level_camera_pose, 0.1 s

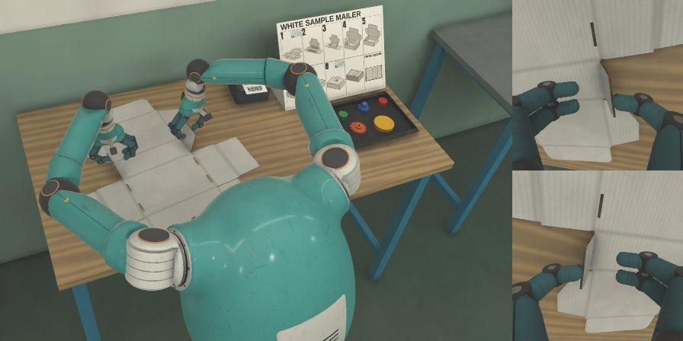R -96 1252 1249, -12 99 -8, -70 -14 -70, 36, tips 0 -25 126, 12 28 130, -12 28 130. L -295 1252 1120, 12 99 8, -93 14 -34, 36, tips 0 25 126, 12 -28 130, -12 -28 130. Base. Camera 2123, 7 75 66, 100 -10 0
R476813562488599492430486430036t500500500i500500500m500500500 L426813530512599508407514466036t500500500i500500500m500500500 B500500500

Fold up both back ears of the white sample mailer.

R472814558485598489443482420035t500501502 L432814532516598509403517481035t500499502
